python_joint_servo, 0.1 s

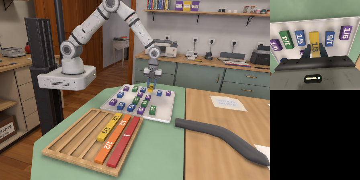R joints 8 40 99 0 41 93, 609 -76 914, -1 0 -100, 98 -19 -1, 29. Torso joints 544. Base. Camera 547 -1098 1295, -4 93 -37, 100 6 6
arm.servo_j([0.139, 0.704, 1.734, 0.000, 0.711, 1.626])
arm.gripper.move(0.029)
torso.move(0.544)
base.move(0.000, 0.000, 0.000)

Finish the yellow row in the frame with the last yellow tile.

arm.servo_j([0.212, 0.672, 1.759, -0.001, 0.721, 1.555])
arm.gripper.move(0.019)
